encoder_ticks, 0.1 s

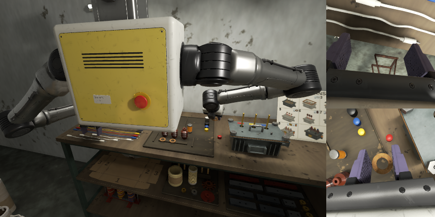R joints 67 62 -106 136 14 -85 -72, 406 -293 180, 63 -23 -75, -34 -94 1, 37. L joints -18 53 -3 115 49 -86 21, 311 440 60, 0 0 -100, 0 -100 0, 94. Torso joints 463. Base. Camera -451 -207 573, 90 22 -38, 22 -97 -4
2813,2758,840,3598,2210,1083,1226,37,1844,2656,2019,3351,2604,1074,2287,94,463,0,0,2048

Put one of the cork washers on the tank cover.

2838,2836,862,3585,2245,1128,1197,35,1845,2656,2019,3351,2603,1073,2288,94,463,0,0,2048
